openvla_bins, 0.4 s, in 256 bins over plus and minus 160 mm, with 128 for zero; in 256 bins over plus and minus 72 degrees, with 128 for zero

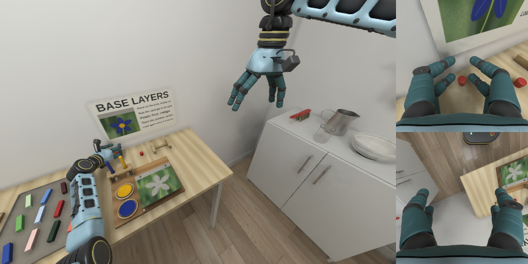R 164 -86 380, 0 80 60, -99 9 -12, 112, tips 19 -66 131, 19 66 131, -19 66 131, -19 -66 131. L -445 89 710, -2 -26 97, 100 -2 2, 24, tips 19 21 131, 19 -19 130, -19 -21 131, -19 21 131. Base. Camera 547, 0 -80 -60

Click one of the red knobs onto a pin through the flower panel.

128 128 128 128 128 128 255 128 128 128 128 128 128 128 128 128 128 128 128 128 137 136 128 128 128 66 128 128 128 128 127 129 128 128 128 128 128 128 128 128 128
